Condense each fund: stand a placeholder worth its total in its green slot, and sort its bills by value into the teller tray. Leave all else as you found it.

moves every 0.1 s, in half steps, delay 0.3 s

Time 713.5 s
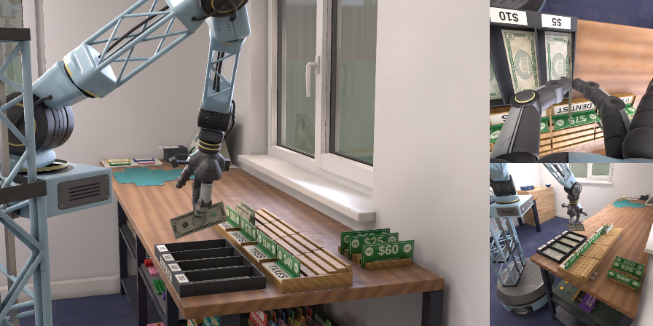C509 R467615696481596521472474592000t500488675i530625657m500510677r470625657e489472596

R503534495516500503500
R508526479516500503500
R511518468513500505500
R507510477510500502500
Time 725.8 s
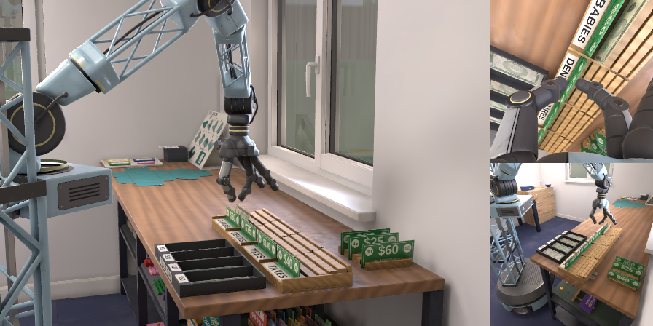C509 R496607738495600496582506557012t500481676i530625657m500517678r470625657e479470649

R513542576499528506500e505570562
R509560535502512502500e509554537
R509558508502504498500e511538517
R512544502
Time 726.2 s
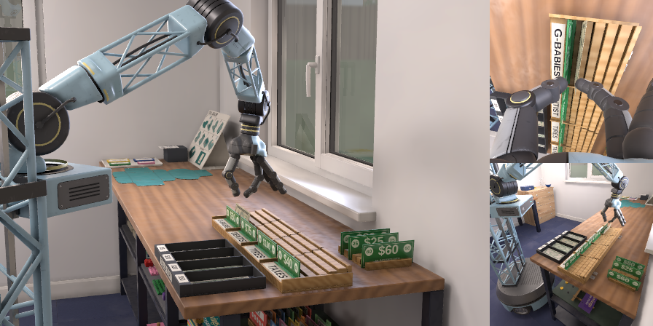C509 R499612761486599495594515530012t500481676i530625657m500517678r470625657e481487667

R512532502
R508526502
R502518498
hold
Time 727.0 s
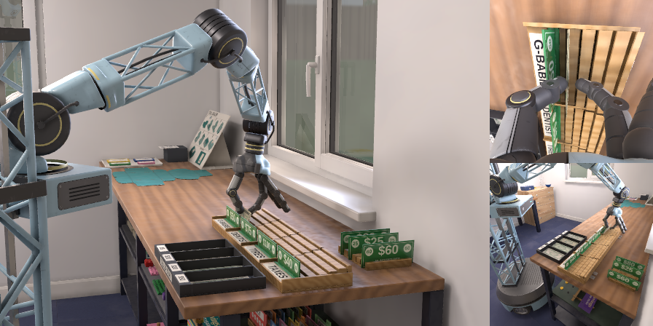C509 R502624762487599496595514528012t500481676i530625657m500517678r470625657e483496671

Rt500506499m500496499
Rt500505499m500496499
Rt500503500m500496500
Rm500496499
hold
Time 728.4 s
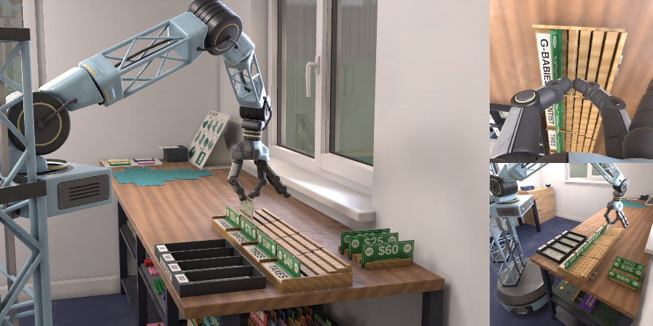C509 R502611763492600498596508528000t500488675i530625657m500511678r470625657e481487669

R500488500500498498500
hold
R500500500500500500500
hold
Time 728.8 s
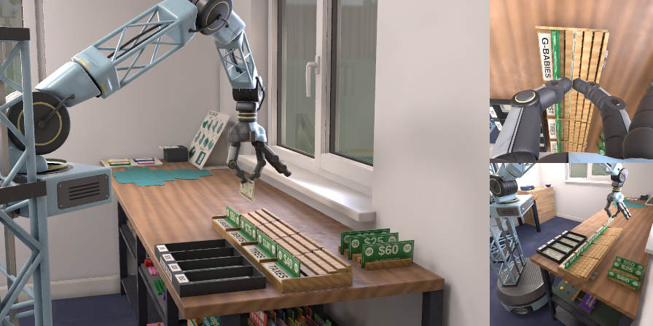C509 R502600763500600500596500528000t500488675i530625657m500511677r470625657e475475666

hold
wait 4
R491500474502486498500
R483498443505472495500e505464448
R474496411508458493500
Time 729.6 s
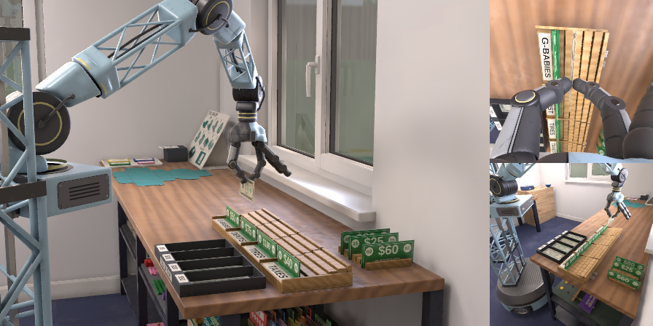C509 R502600763500600500596500529000t500488675i530625657m500511677r470625657e475475666

R467498393507448495500
R465498384507442495500e504444395
R466498382509442498500e503452390
R467500385508444500500e485446405
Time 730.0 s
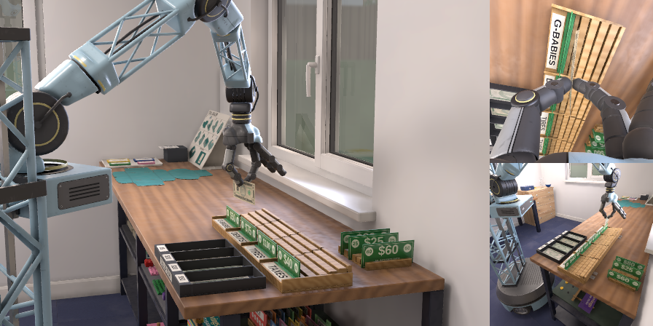C509 R497600746503600505584495555000t500488675i530625657m500511677r470625657e474465651

R468500389508444500500e465440425
R469500395508448500500e458444436
R472500398508450502500e467456436
R476500401507452504500e475466435
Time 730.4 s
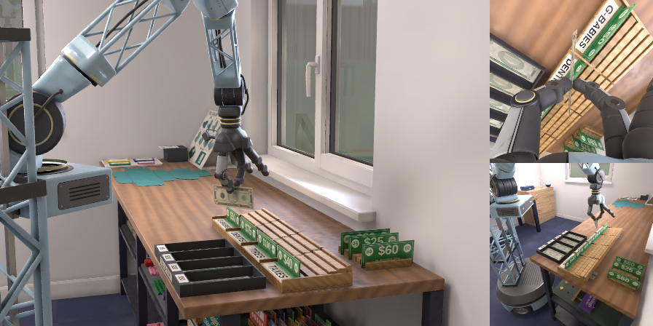C509 R490600725502599512558489581000t500488675i530625657m500511677r470625657e473456635

R477500405507454504500e482474433
R476500409505456503500e486482432
R476502411505456503500e490488432
R476504411505454505500e493492435
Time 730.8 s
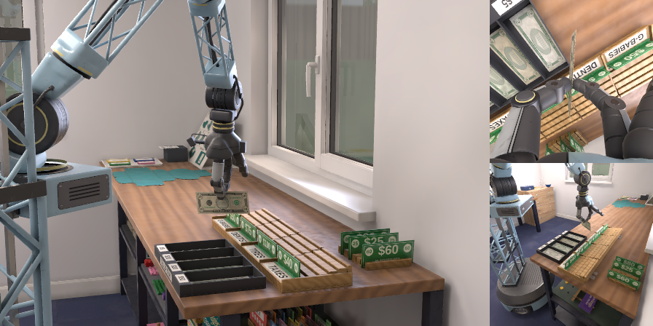C509 R484600704497598518524483596000t500488675i530625657m500511677r470625657e464445621

R477510413505456505500e499498438
R477532426507460506500e521518447
R479558443507464506500e549540459
R485576472503478505500e563554493
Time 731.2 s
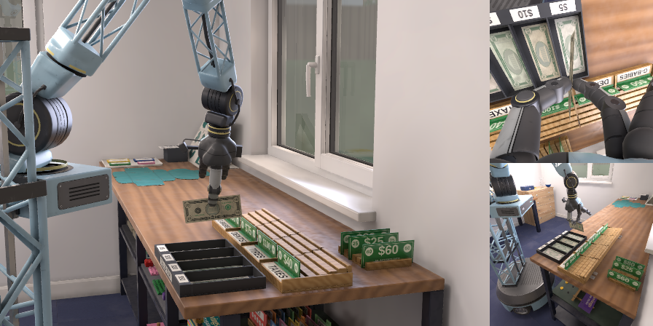C509 R477601682487597520488478597000t500488675i530625657m500511677r470625657e461441604

R489582502502492502500
R492574519506498501500
R494558519510500502500
R499544506512502502500
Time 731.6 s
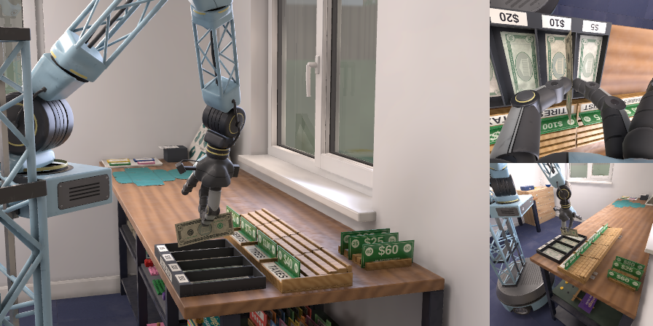C509 R473615675481596521472474592000t500488675i530624657m500511677r470625657e472452601

R504534493514502503500
R508524479516500503500
R511516468513500505500
R509508477510502502500
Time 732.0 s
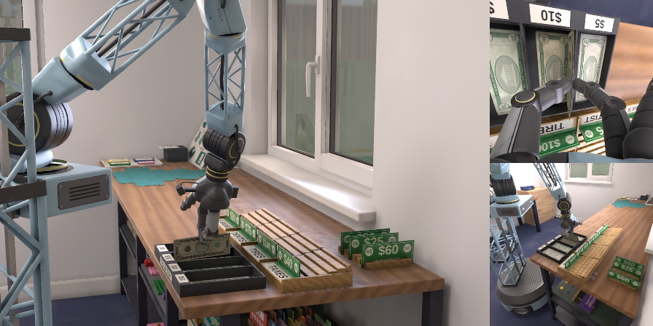C509 R473626677479593529473466590000t500488675i530625657m500511677r470625657e482462598

hold
R500500500500500500500
hold
hold
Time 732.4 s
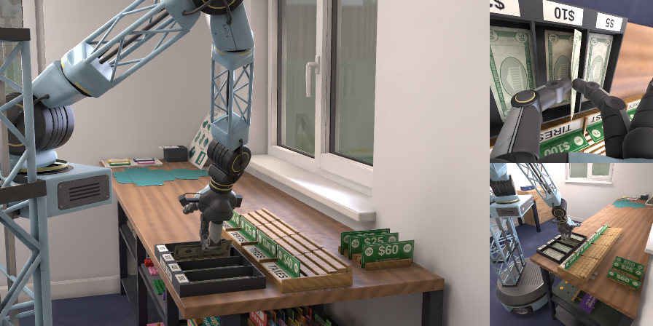C509 R474628673477591536474459587000t500488675i530625657m500511677r470625657e485469586

Rt500496501m500502501
Rt500492501m500507501
Rt500490501m500508501
Rt500494500m500505500
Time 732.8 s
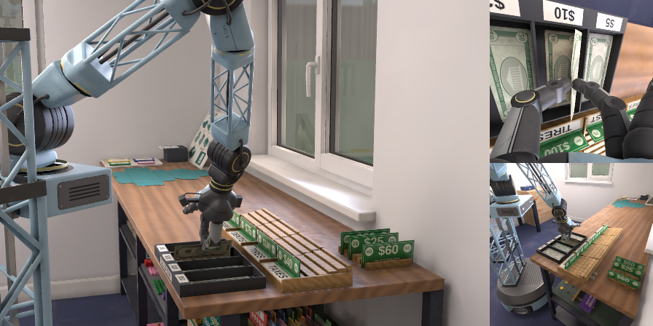C509 R474628673477591535474459588000t500488675i530625657m500511677r470625657e485469586

Rt500498500m500501500
hold
hold
R500474492t500499500m500502500
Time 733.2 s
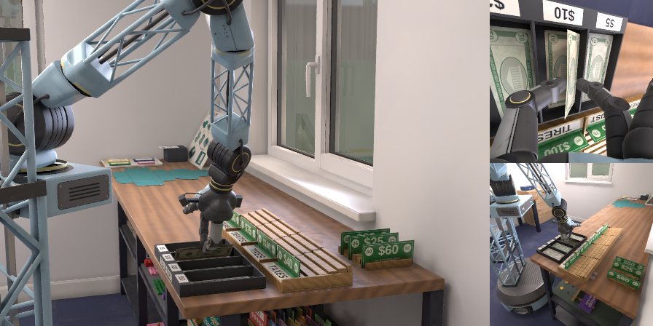C509 R474628673477591535474459588014t500480676i530625657m500517678r470625657e485469586

R499446484497500497500t500495500m500505500
R489418485493502492500t500492500m500509500e435426486
R478406495488502489500t500489500m500511500e420414493
R473398500484502488500t500488500m500512500e409412495
R471394500484502486500t500488500m500511500e404420488
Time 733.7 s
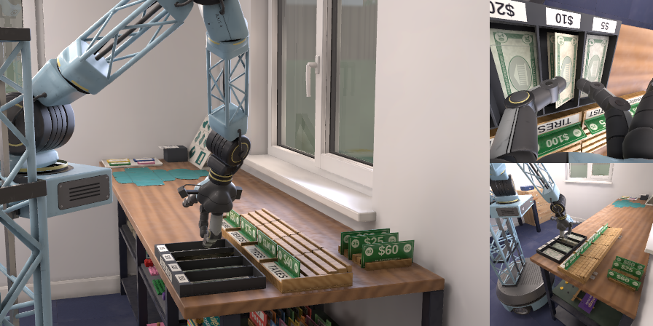C509 R474618671480592533473462589021t500477676i530625657m500521678r470625657e477459583

R473394500484502486500e403426486
R476400499486502489500
R479418502490502492500
R484440501491500494500
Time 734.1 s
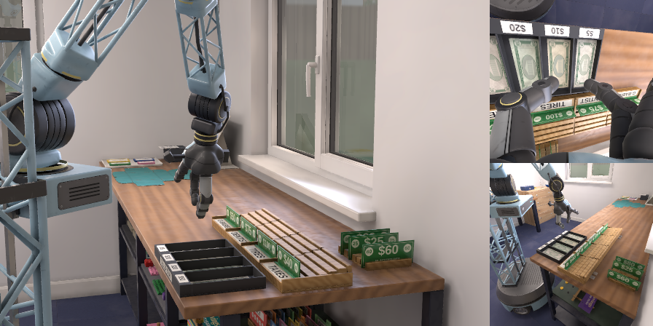C509 R469599670488596524472474592044t500466676i530625657m500533678r470625657e462445582

R492466500495500497500
R498488502
hold
R500500500
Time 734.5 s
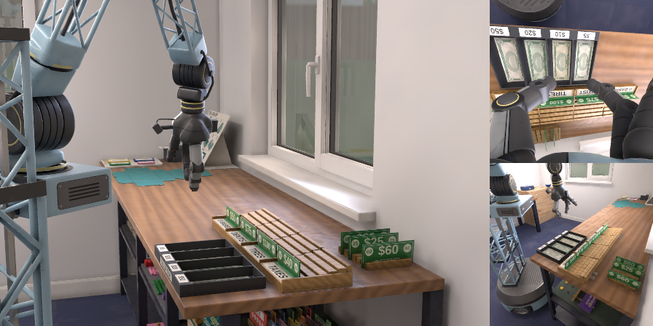C509 R465583670495599516472483594050t500462676i530625657m500535678r470625657e442432584

hold
hold
hold
hold
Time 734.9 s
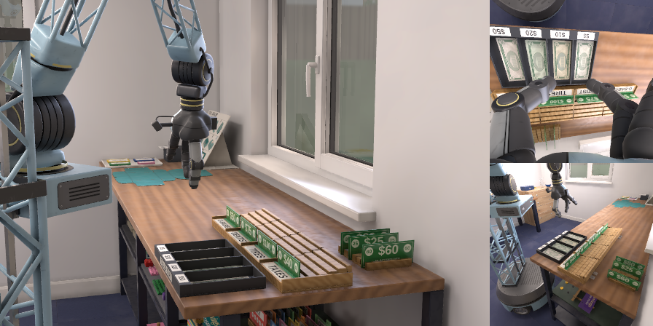C509 R465582670495599516472483594050t500462676i530625657m500535678r470625657e440431584

hold
hold
hold
hold
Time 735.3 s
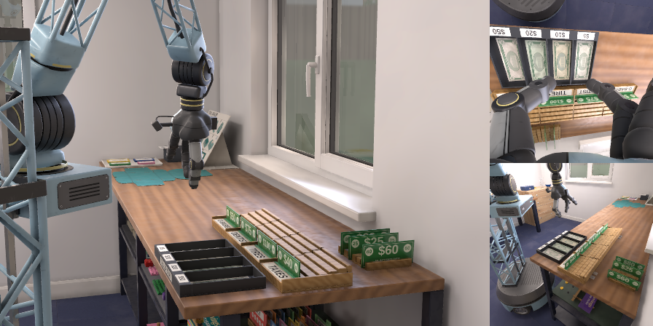C509 R465582670495599516472483594050t500462676i530625657m500535678r470625657e440431584

hold
hold
hold
hold
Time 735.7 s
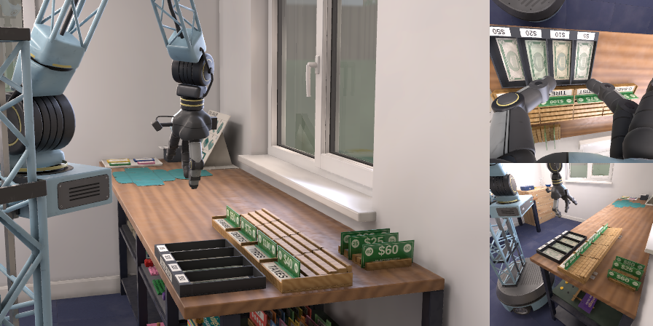C509 R465582670495599516472483594050t500462676i530625657m500535678r470625657e440431584

done
